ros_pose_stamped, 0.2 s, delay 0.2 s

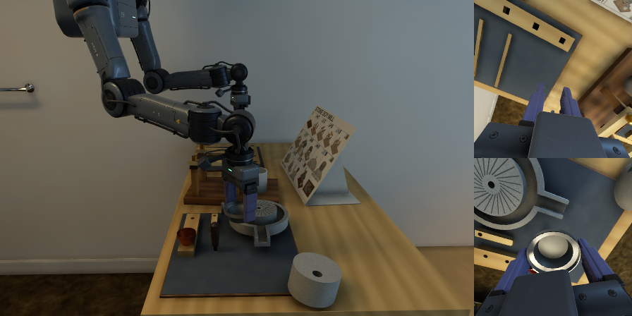R 453 -500 133, 0 0 -100, 50 -87 0, 79. L 463 150 199, 0 0 -100, 27 -96 0, 28. Base. Camera 438 -1277 528, 1 95 -32, 100 -1 -1
right_pose: {position: {x: 0.4527, y: -0.5002, z: 0.1326}, orientation: {x: 0.966, y: 0.258, z: 0.000, w: 0.002}}
right_gripper: {position: 0.0789}
left_pose: {position: {x: 0.4632, y: 0.1502, z: 0.1993}, orientation: {x: 0.990, y: 0.138, z: -0.001, w: 0.001}}
left_gripper: {position: 0.0282}
base: {forward: 0.0000, left: 0.0000, turn_left: 0.000}

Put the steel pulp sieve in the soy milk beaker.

right_pose: {position: {x: 0.4922, y: -0.4048, z: 0.1386}, orientation: {x: 0.966, y: 0.259, z: 0.000, w: 0.000}}
right_gripper: {position: 0.0689}
left_pose: {position: {x: 0.4633, y: 0.1503, z: 0.1994}, orientation: {x: 0.990, y: 0.138, z: -0.001, w: 0.001}}
base: {forward: 0.0000, left: -0.0001, turn_left: 0.000}
